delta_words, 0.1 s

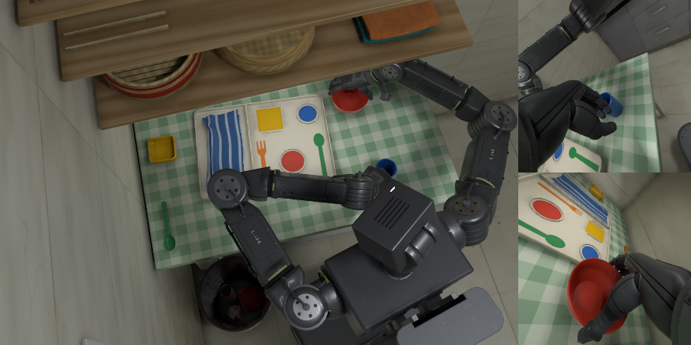R 181 1421 788, 0 100 1, -98 0 19, 81, tips 13 -19 99, 18 100 98, 3 95 103, -11 95 100, -24 90 84. L 223 1361 468, 0 100 0, -67 0 -74, 14, tips 13 -26 105, 17 -53 105, 3 -53 105, -11 -53 102, -23 -55 92. Base. Camera 2277, -6 93 36, 100 6 0

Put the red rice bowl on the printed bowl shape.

R left 53 up 4 near 57 cw 2t499515505i499491504m500493502r500497501l500500500 L right 0 open 1t500500500i500499500m500500500 B500500500
